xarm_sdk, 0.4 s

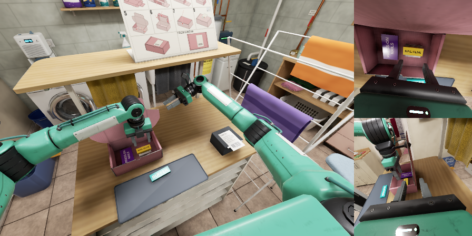R 703 -131 202, -17 92 -34, 98 17 -3, 36. L 582 25 105, 0 0 -100, 10 -100 0, 55. Base. Camera 137 -24 636, 71 -20 -67, -27 -96 0
right.set_servo_cartesian([703.0, -131.2, 202.1, -174.2, -69.8, 94.4])
right.set_gripper_position(275)
left.set_servo_cartesian([582.0, 24.7, 105.3, 179.9, 0.0, 5.6])
left.set_gripper_position(422)
base.move(0.0, 0.0, 0.0)

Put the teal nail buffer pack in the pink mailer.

right.set_servo_cartesian([703.1, -131.5, 201.9, -174.2, -69.7, 94.3])
left.set_servo_cartesian([543.0, 9.9, 111.8, 180.1, 0.4, -11.4])
left.set_gripper_position(401)
base.move(0.0, -0.2, 0.0)
